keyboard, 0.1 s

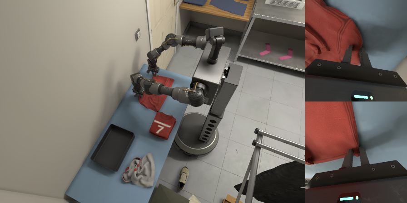R -74 1559 1273, 7 100 -3, -91 8 40, 20. L -220 1558 1011, 5 100 -1, -91 5 40, 23. Base. Camera 1573, -5 85 52, 100 6 0

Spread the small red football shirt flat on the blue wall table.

R> d1 f1 x4 L> x6
